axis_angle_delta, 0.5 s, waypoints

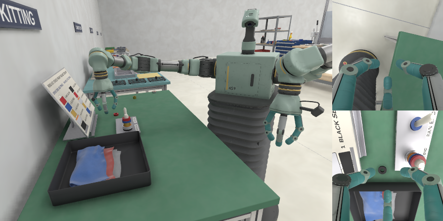R 549 -513 149, 0 0 -100, -30 95 0, 56, tips 0 -36 146, 31 19 147, -31 18 147. L 469 222 139, 17 0 -99, 99 0 17, 38, tips 0 27 146, 23 -13 146, -23 -13 146. Base. Camera 1138 244 481, -77 -53 -37, -55 83 -5

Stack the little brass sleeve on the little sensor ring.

right position: -1.1 -1.0 -0.1; rotation: 0.87 -0.49 0.01 0.1; gripper: 4.7; thumb: 0.0 0.4 0.0; index: -0.5 -0.3 -0.1; middle: 0.4 -0.3 0.0
left position: -0.1 -0.2 0.1; rotation: 0.62 -0.78 0.05 0.2; gripper: 3.7; thumb: 0.0 0.1 0.0; index: 0.0 0.0 0.0; middle: 0.0 0.0 0.0
base: 0.0 0.0 -0.1
